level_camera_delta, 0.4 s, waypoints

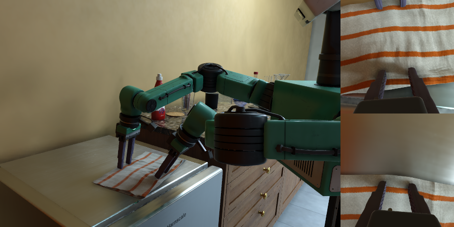R -141 369 871, -12 99 7, 46 0 89, 36. L -11 367 804, -45 86 25, 47 -1 88, 36. Camera 387, 1 22 98, 100 -4 0

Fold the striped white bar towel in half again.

R501502500500500500500 L500502500500500500500
